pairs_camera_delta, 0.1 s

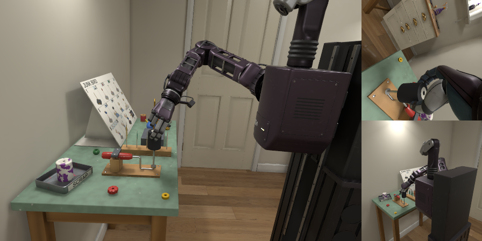R -83 44 692, -51 82 26, 1 30 -95, 38, tips 13 13 104, 20 64 105, 6 63 105, -9 35 47, -18 35 43. Base. Camera 400, 7 -95 -30

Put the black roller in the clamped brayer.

position x=-1 y=+16 z=+5 grip=-15 thumb thumb_x=+2 thumb_y=+22 thumb_z=-5 index index_x=-1 index_y=-10 index_z=-2 middle middle_x=+0 middle_y=-10 middle_z=-3 ring ring_x=+0 ring_y=+0 ring_z=+0 little little_x=+0 little_y=+0 little_z=+0
